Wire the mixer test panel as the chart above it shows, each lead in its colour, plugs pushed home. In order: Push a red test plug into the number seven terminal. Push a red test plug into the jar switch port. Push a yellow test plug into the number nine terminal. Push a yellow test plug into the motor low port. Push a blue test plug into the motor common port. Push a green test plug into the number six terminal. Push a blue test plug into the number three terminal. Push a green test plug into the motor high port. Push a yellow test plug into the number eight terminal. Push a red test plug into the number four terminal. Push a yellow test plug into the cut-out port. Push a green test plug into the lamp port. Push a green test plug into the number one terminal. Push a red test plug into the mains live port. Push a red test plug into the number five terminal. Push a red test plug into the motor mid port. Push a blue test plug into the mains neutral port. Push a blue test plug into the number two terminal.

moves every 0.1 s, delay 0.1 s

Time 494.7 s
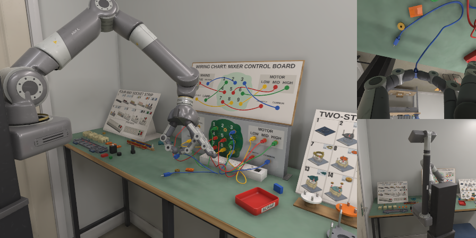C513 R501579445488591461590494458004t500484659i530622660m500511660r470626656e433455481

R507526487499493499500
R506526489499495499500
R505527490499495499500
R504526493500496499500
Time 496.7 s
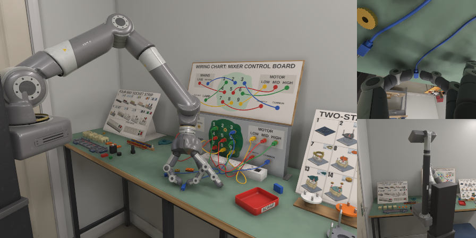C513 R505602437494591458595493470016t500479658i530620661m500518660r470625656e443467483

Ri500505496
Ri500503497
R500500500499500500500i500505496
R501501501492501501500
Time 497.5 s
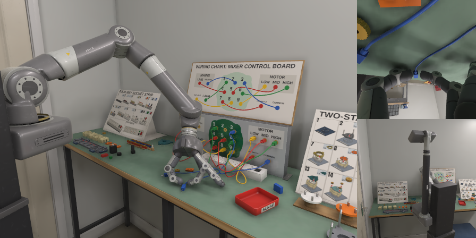C513 R505602438491583446595491470016t500479658i530625657m500518660r470625657e441476491

hold
hold
hold
Rt500505500m500495500
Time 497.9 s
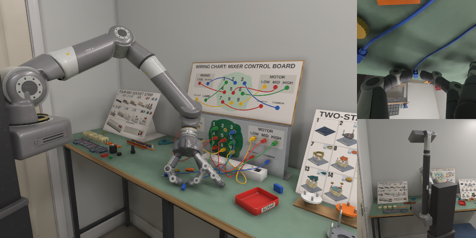C513 R505602438491583446595491470016t500479658i530625657m500518660r470625657e441476491

hold
Rm500495500
Rt500504500m500495500
Rt500503500m500495500
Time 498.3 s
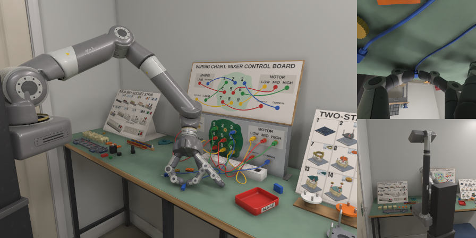C513 R505602438491583446595491470005t500484658i530625657m500512661r470625657e441476491

Rt500501500m500498500
Rt500503497i500497503m500492495r500498502
Rt500508494i500493506m500484489r500495505
Rt500513492i500493506m500478485r500492507
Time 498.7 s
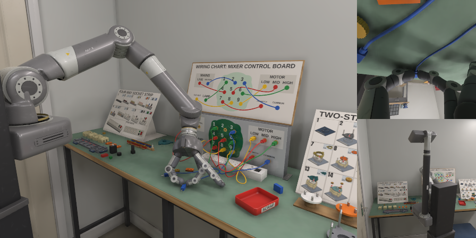C513 R505602438491583446595491470005t500484658i530622659m500512660r470623659e441476491

Rt500513492i500492506m500479486r500492507
Rt500515491i500492506m500478485r500492506
Ri500492506m500478486r500492506
Ri500492506r500493505
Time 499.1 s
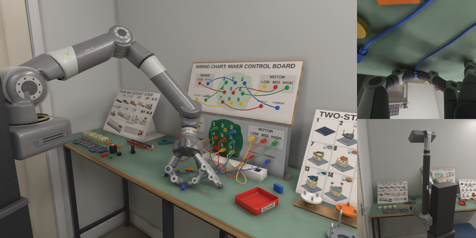C513 R505602438491584446595490470004t500484659i530616664m500511660r470613667e441476491

Ri500492506r500493505
R499499500
R499495500i500492505r500498501
R499489500i500492505
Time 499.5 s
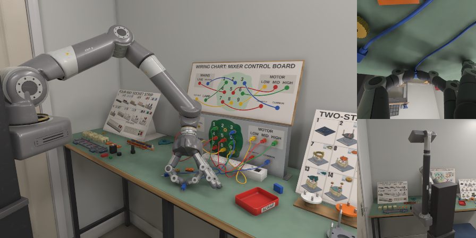C513 R505601438492584446595490470004t500484659i530611668m500511660r470606671e441475491

R500482501i500493504r500501499
R501474503500498501500i500493504r500498501
R500468504500494501500i500493504r500496502
R499464506500490501500
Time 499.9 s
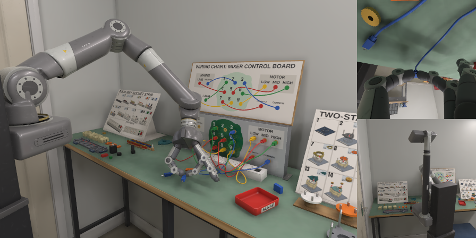C513 R505590439493584446596491474004t500484659i530602673m500511660r470605672e436467490

R499462508500486500500i500496502r500496502
R498462509499484500500i500497501r500496502
R498463509499483500500
R499465508499484500500t500515490i500497501r500496502
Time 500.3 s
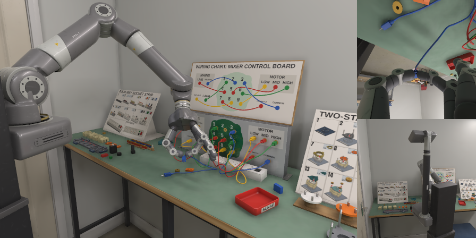C513 R505573443507584446600491498004t500484659i530598675m500511660r470600674e424453487

R498468508499485501500
R499472507499486501500
R499477505499489500500
R499485503500493500500i500498501r500498500
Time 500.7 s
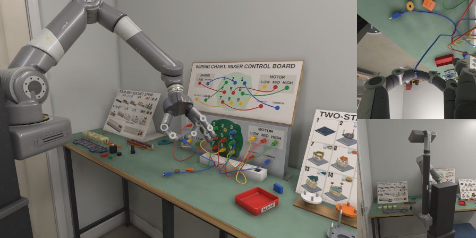C513 R504561446518584448598491519004t500484659i530596676m500511660r470598675e413443482

hold
Rr500498501
hold
hold
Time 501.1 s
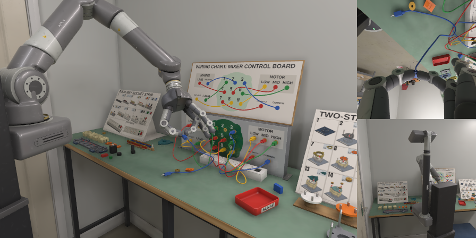C513 R504559446519584449597491521004t500484659i530594676m500511660r470596676e412442481

R500499500
Ri500513493m500479487r500513493
hold
Ri500513493r500513492
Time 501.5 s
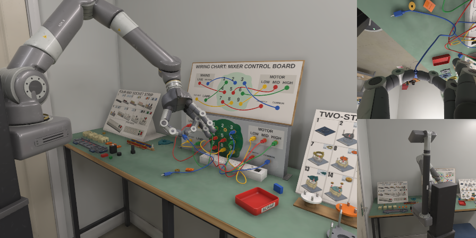C513 R504559446519584449597491521004t500484659i530603672m500511660r470604672e412442481

Ri500513492r500513491
Ri500513491r500513491
Ri500512491r500512491
Ri500511491r500510491
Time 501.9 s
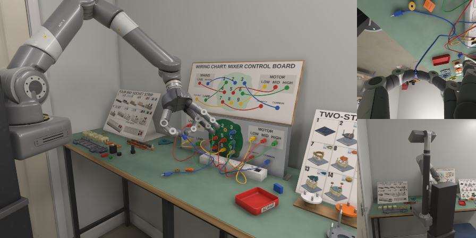C513 R504559446519584449597491521004t500484659i530618662m500511660r470619662e412442481

Ri500508493r500507494
hold
hold
R498493502500496500500
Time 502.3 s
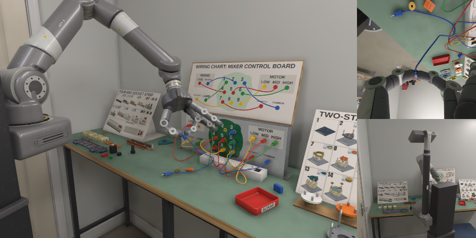C513 R504559446519584449597491522004t500484659i530626656m500511660r470626655e412442481

R497485503501492500500
R495480503501490500500
R495477504501489501500
R495474506501487501500
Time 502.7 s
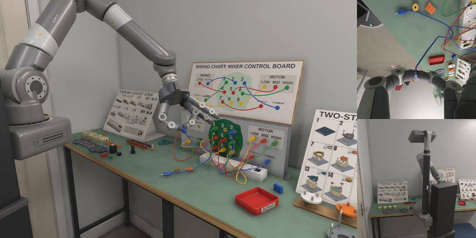C513 R503551448526585453593491535004t500484659i530626656m500511660r470626655e405434473

R494471505502485501500
R492468505502484501500
R493466506501483501500
R493467506501483502500
